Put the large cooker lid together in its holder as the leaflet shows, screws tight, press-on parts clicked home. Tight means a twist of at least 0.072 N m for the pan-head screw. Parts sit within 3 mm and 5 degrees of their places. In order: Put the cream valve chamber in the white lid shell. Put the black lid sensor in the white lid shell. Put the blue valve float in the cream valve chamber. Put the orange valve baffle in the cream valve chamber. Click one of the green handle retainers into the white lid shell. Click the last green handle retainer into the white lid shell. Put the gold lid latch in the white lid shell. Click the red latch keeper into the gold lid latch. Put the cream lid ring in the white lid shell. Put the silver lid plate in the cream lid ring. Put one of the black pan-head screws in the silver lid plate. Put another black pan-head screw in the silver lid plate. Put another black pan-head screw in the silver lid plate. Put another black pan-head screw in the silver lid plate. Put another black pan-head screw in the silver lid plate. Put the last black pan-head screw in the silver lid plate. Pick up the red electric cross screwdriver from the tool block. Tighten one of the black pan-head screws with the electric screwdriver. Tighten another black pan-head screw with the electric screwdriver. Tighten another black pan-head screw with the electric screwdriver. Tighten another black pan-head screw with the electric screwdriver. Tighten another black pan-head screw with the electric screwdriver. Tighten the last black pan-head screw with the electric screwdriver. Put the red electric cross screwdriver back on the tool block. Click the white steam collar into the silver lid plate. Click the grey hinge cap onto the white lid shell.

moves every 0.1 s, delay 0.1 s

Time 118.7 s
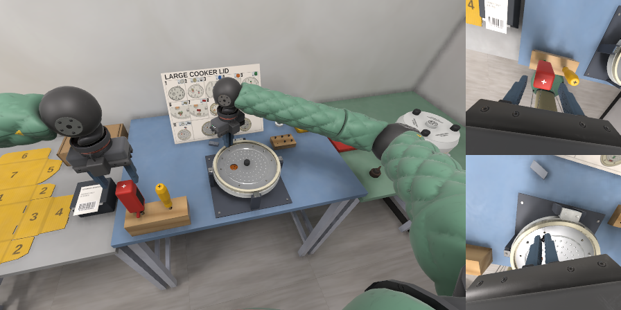C548 R497642391500600501578500562008e617605355 L430612328500600500597500523062e317548275 E490548

hold
hold
hold
hold
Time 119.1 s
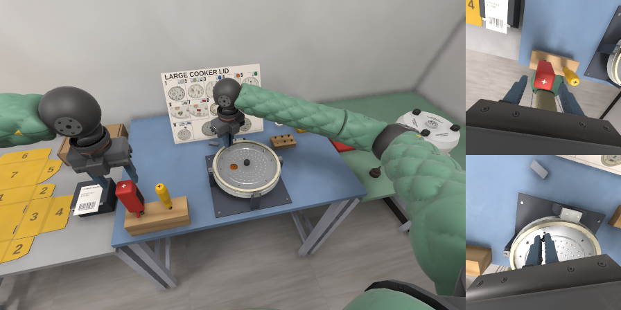C548 R496642391500600501578500562008e616605355 L430612328500600500597500523062e316548275 E490548

hold
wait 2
R503499499
hold
hold
